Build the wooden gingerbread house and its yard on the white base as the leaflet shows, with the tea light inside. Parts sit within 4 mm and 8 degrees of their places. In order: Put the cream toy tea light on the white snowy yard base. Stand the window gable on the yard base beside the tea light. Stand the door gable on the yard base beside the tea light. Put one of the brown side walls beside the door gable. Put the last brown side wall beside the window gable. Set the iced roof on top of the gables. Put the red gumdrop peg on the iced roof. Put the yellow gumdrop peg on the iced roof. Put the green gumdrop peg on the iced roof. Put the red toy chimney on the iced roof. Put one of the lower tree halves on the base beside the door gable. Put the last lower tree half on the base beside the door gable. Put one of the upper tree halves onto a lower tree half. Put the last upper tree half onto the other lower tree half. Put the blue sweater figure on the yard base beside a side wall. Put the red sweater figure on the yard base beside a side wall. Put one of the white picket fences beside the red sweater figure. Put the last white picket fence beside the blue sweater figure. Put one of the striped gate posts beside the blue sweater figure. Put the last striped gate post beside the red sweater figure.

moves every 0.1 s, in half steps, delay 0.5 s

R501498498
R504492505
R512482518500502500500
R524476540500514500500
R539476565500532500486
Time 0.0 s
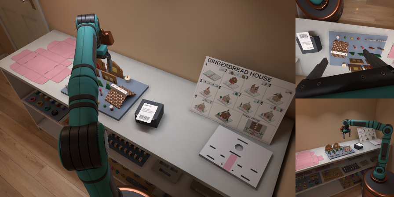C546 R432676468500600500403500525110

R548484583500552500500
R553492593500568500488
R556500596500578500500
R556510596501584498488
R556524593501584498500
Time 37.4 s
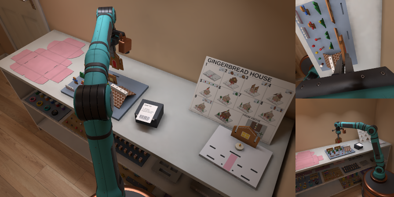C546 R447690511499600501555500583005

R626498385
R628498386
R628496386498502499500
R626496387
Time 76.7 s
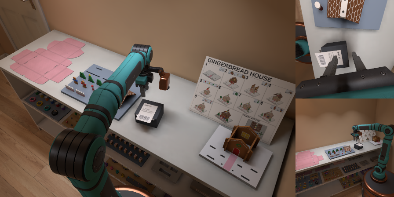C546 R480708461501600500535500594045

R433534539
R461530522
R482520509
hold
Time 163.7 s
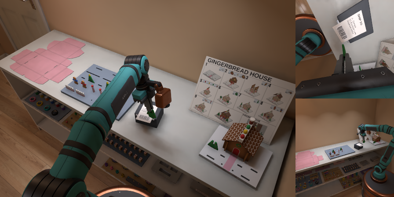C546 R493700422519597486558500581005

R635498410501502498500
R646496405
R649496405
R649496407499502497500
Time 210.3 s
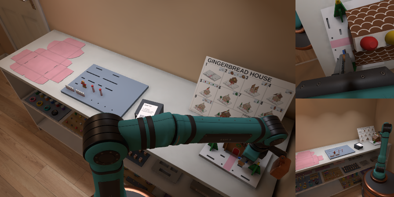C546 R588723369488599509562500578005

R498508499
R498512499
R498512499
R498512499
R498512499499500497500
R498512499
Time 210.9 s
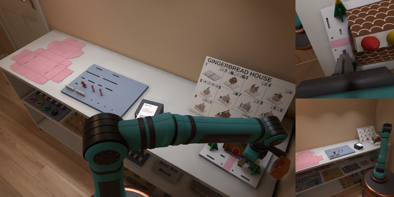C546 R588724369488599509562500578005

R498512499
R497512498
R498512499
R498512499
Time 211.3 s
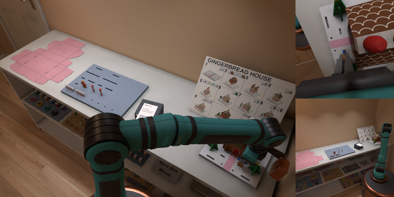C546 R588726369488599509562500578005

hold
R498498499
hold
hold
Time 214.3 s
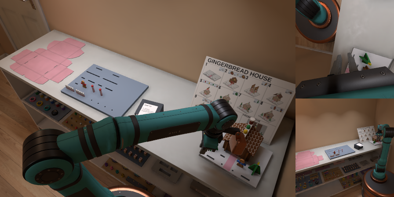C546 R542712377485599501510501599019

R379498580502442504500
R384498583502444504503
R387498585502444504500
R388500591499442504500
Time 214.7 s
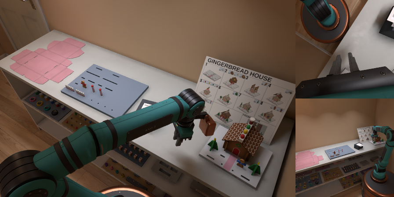C546 R515712389484599494468501595022

R386500597499440504500
R384500605499438504500
R382498611499436504500
R380498617499434504500
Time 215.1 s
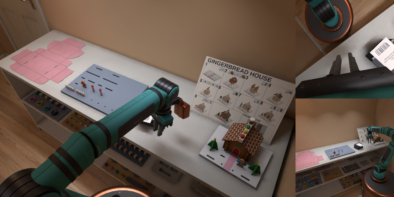C546 R498712400486598489443501582022

R380498622498432503500
R379498623498432503500
R380500624498432503500
R382500625498432503500
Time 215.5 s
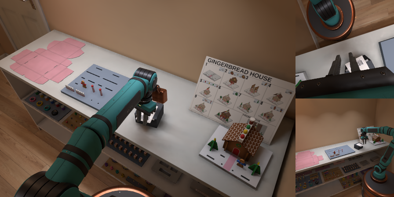C546 R478712418490598483417501555025

R382500625499432502500
R381500627499434502500
R382500625499434502500
R382500625499432502500
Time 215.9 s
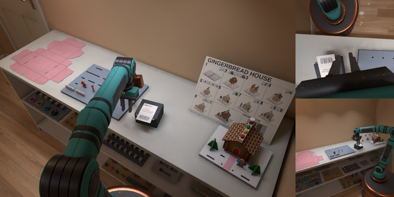C546 R459712437497598478402501520025

R380502624499432502500
R379504623497432501500
R375506621497432501500
R375508618498432499500
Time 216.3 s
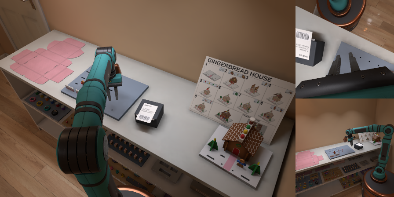C546 R443712454504597477401501487025

R372512614498432499500
R378518606500440500500
R387524593500454500500
R411530571500470500500
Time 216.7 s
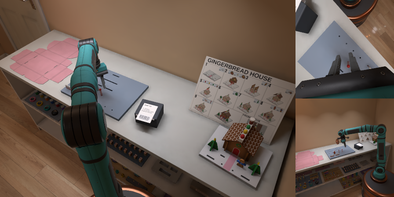C546 R424712474512597479412501452025

R438534545
R464530524
R483520510
hold
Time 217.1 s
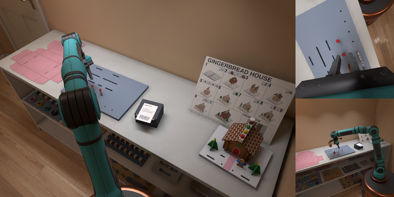C546 R402714495521597484439500421025

hold
hold
hold
hold
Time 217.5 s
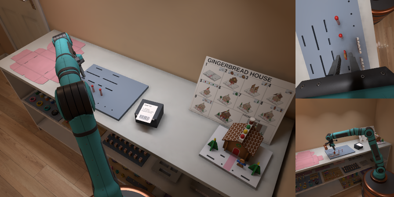C546 R392720503523596486447500415025

hold
R505496496
hold
hold
R504498498
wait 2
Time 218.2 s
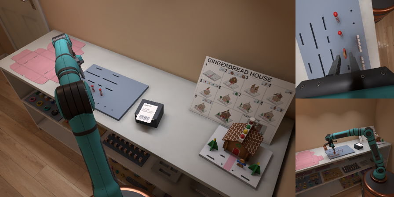C546 R392721503522596486447500415025

R501500498
R501514498
R500530500
R501542498
R501540498
R501528498
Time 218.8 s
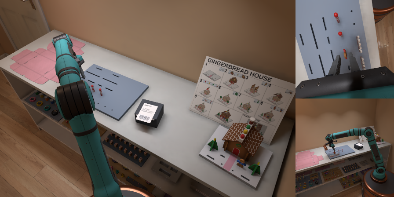C546 R392721503522596486447500415025

hold
hold
R501498498502500501475
hold
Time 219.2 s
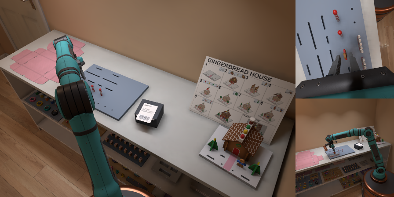C546 R392725503522596486447500415025

hold
hold
hold
hold
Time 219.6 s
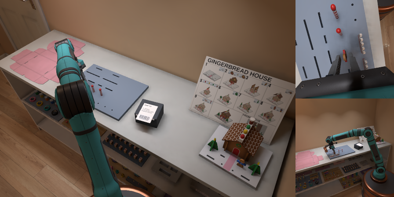C546 R392729503522596486447500415025

R501480498
R502460497
R508432491
R520412485
R543402469
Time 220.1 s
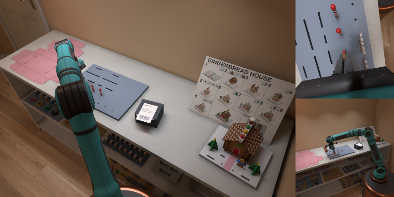C546 R392729503522597487447500415005

R570400450500502500500
R597414428
R617430412498502499500
R627448400498502499500
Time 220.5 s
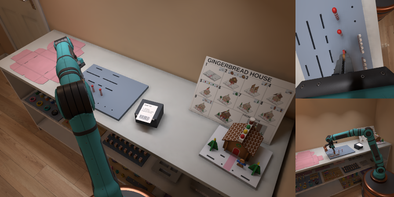C546 R393723503522597487447500415005

R631462395498502499500
R631474391
R634480387500504500500
R632488386
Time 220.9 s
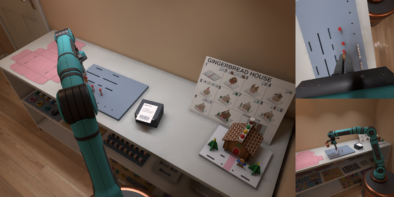C546 R401709497522597487446500416005

R633492385
R630496385499502497500
R630498385499502497500
R629498384
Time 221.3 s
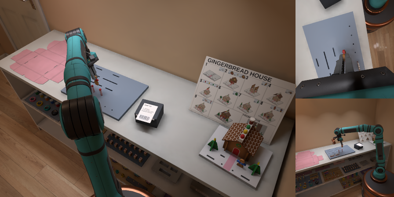C546 R424702479521597486445500416005

R631498384500502500500
R631498384500502500500
R632498386
R632498386499504497500
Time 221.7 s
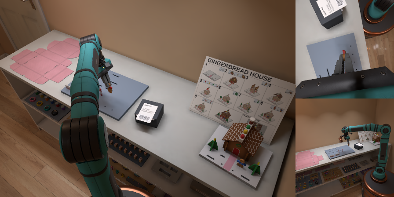C546 R445701460521597486444500417005

R632498389
R636498391
R636498394499502497500
R640500396
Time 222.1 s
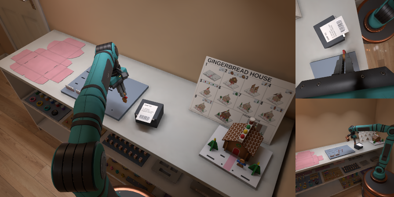C546 R463701444520597486443500418005

R640498399499502497500
R644498401499502497500
R646498405
R650500410499504497500
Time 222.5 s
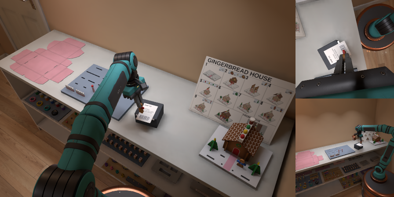C546 R484701427520597485442500419005

R652502414
R655506421
R657512425497502498500
R659520431497502498500
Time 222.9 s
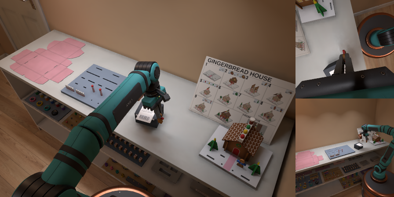C546 R509701409520597485441500419005

R661528437
R657540446499502497500
R648554452499502497500
R622570466
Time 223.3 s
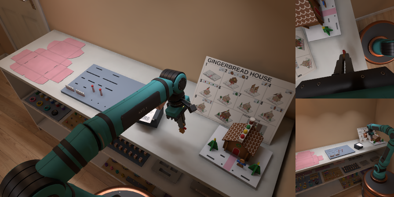C546 R530701397520597486440500420005

R591578477
R553574485
R526560493
R509538497
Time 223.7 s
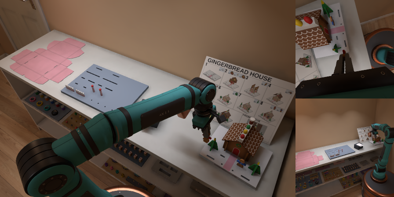C546 R555706387520597485439500421005

hold
hold
hold
hold
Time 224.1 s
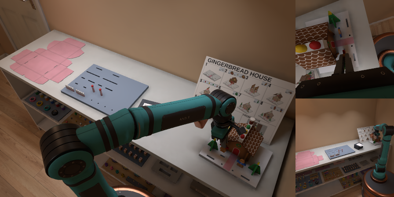C546 R572719382520597484438500421005

hold
R497498501
R494498501
hold
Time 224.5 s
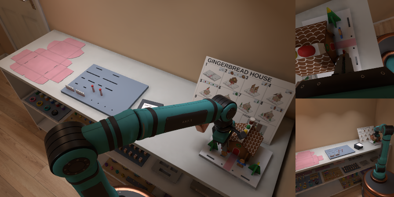C546 R573722382521597484438500421005

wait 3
R497500498
R497504498500502500500
R497510498
R498512499
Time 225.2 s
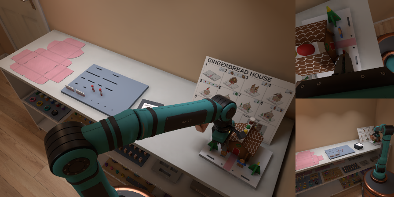C546 R573722382521597484438500421005

R498512499
R498512499
R497512498
R497512498
R498512499
R498512499
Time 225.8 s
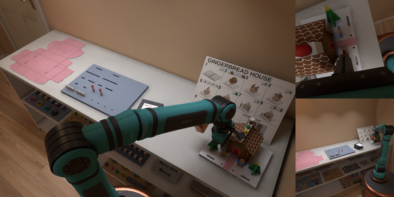C546 R573724382520597484438500422005

R498512499
R498510499
R498506499
R498498499
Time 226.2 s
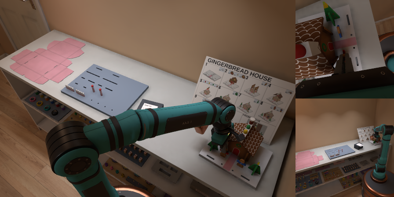C546 R573727382520597484438500422005

hold
hold
hold
hold
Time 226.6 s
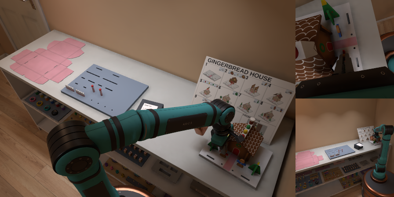C546 R573728382520597484438500422005

hold
R497498498500500500511
hold
R497496498
R498478499
R497458501
R487438501
R473428501
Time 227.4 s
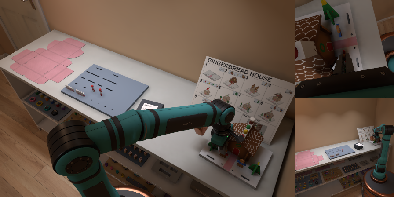C546 R573729382520597484438500422016

R441432506
R407438512502498501500
R373450523
R352460533502498501503
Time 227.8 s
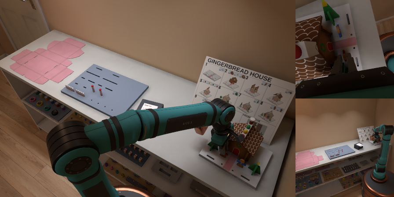C546 R573726382520597484438500422016

R341472540503498502500
R336480546502498504500
R337486552502498504500
R339490560502498504500
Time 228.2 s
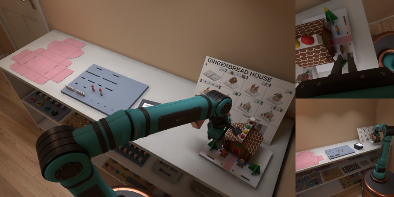C546 R565716383520597484438500422016

R342494567502498504500
R344498571504496505504
R348500576
R351500578504496505500
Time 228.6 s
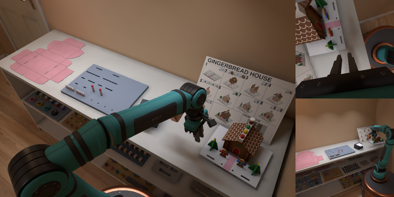C546 R542710389520597485439501421019

R355500583
R355500586503498507500
R356500591503498507500
R357500594503498507503
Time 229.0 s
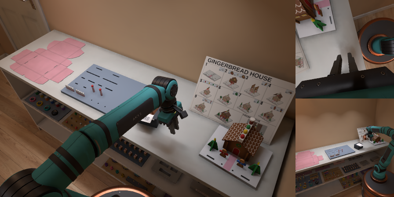C546 R516709400520597486440501420023

R358500597
R358500600502496504500
R360500601504496505500
R359500603
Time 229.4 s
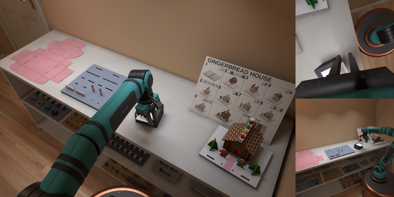C546 R490709414519597487441501419023

R360500604503498507500
R360500604
R362502605501498506500
R360502604502498504500
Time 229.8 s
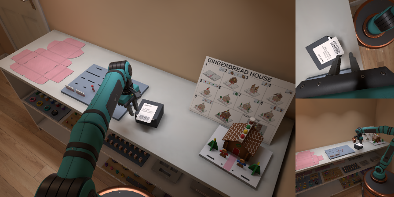C546 R471709428517598488442500418026

R360504604502496504500
R361506602
R360510601504498505500
R361516599504498505500
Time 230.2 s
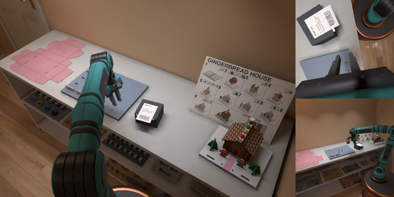C546 R449709445516598490443500417026

R359524595
R361532592502498504500
R372546583502498504500
R389558568
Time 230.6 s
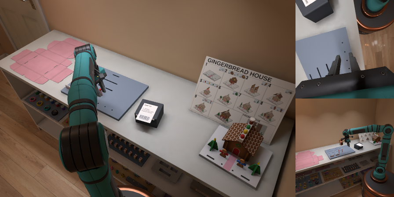C546 R425710463515598491445500417026

R420566547
R452564528
R477548513
hold
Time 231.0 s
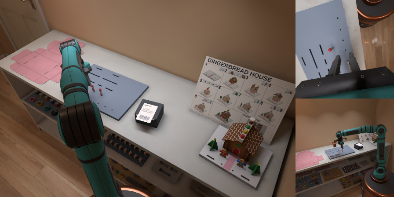C546 R405713477513599492446500416026

hold
hold
hold
hold
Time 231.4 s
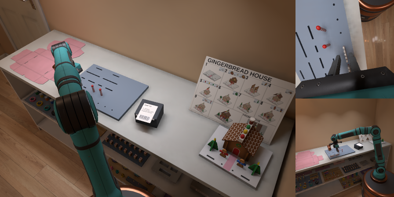C546 R390724487513599492446500416026

R501498498
hold
R504498498
hold
hold
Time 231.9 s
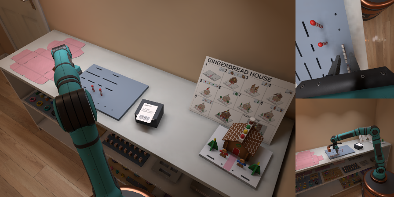C546 R389726487512599493446500416026

hold
R502514497
R502532497
R501542498
R501540498
R501526498
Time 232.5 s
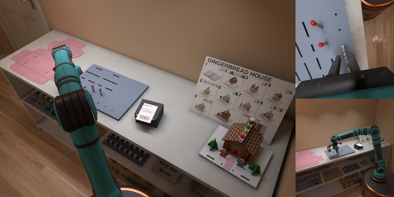C546 R389726487512599493446500416026

hold
R501502498
R501498498500500500474
hold
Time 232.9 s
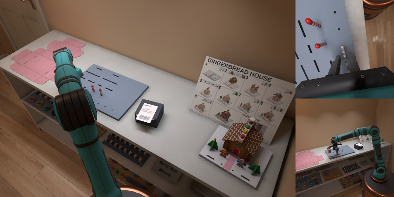C546 R389731487512599493446500416026

hold
hold
hold
hold
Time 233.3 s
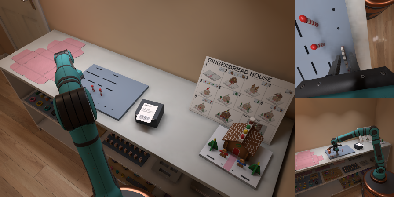C546 R389734487512599493446500416011

R501480498
R502462497
R507434493
R516416487
R541406472
R568404456
R599414439
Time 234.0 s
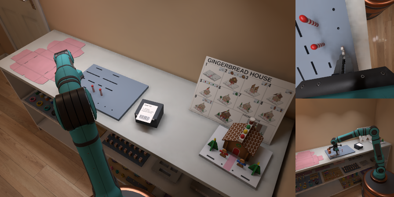C546 R389733487512599492446500416005

R620428426500502500500
R632446418
R638460412
R641472409498502499500
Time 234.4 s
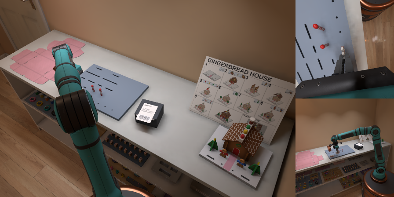C546 R393720485512599493446500416005

R644480409498504499500
R644488409
R644494409
R644496409501502498500
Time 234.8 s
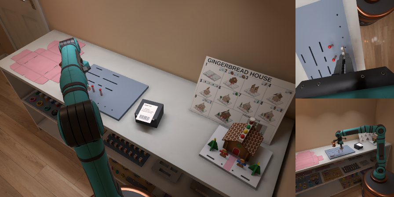C546 R408710475511599493446500416005

R644498409501504498500
R644498409
R644498409
R645498410499502497500
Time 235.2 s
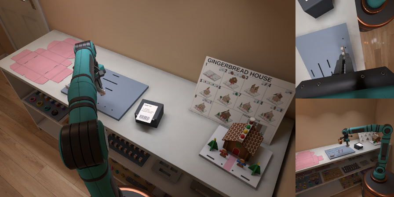C546 R434706459511599492444500417005

R645500410
R645500410499504497500
R644500409
R644498409
